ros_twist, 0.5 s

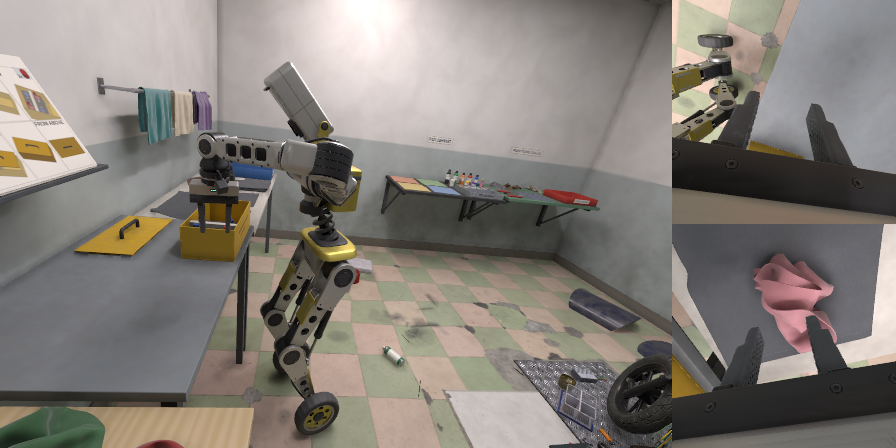R 272 -581 902, 0 0 -100, -42 -91 0, 44. L 410 256 1072, 0 0 -100, 98 -17 0, 49. Base. Camera 492 1041 1400, -45 -82 -35, -89 44 13

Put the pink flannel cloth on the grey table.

right_twist: {linear: {x: 0.052, y: -0.004, z: -0.084}, angular: {x: 0.00, y: -0.01, z: 0.04}}
right_gripper: {position: 0.044}
left_twist: {linear: {x: 0.000, y: 0.000, z: 0.000}, angular: {x: 0.00, y: 0.00, z: 0.00}}
left_gripper: {position: 0.049}
cmd_vel: {linear: {x: 0.000, y: 0.000}, angular: {z: 0.000}}
